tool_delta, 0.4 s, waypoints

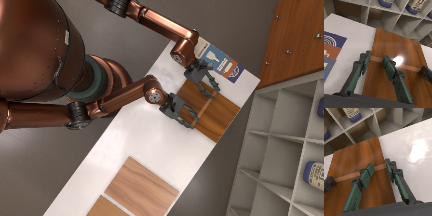R 148 921 -13, 68 58 -44, -58 7 -81, 43. L 245 921 126, 62 58 -53, -60 -9 -79, 43. Camera 949, 0 100 5, 100 0 0

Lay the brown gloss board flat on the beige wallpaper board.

R500497498505500501538 L501502501497500501539
